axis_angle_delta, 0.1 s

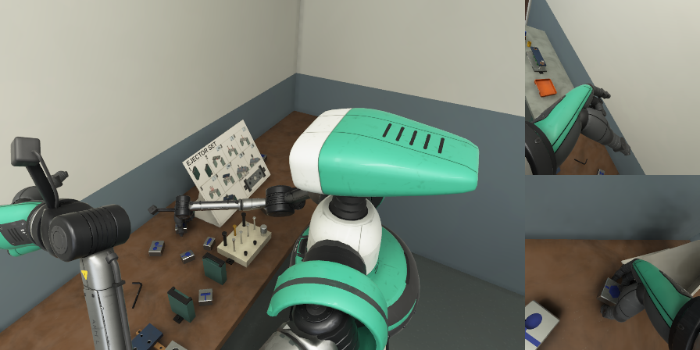R 614 -282 864, 9 4 -100, 45 -89 1, 35, tips 14 13 124, 15 81 125, 6 43 74, -10 40 66, -22 39 59. L 492 270 1479, 65 -73 -21, -71 -68 18, 72, tips 15 12 123, 16 -105 124, 6 -43 75, -10 -40 66, -21 -39 60. Base. Camera 29 540 1789, 24 -78 -57, -96 -29 0

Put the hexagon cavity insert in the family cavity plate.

right position: -0.1 0.0 0.3; rotation: -0.98 -0.01 -0.19 0.5; gripper: 2.9; thumb: 0.1 0.5 0.0; index: 0.0 -0.5 0.0; middle: 0.0 0.0 0.0; ring: 0.0 -0.1 0.0; little: 0.0 0.0 0.0
left position: 0.1 -0.1 0.0; gripper: 7.1; thumb: 0.0 0.0 0.0; index: 0.0 0.0 0.0; middle: 0.0 0.0 0.0; ring: 0.0 0.0 0.0; little: 0.0 0.0 0.0
base: 0.0 0.0 0.0
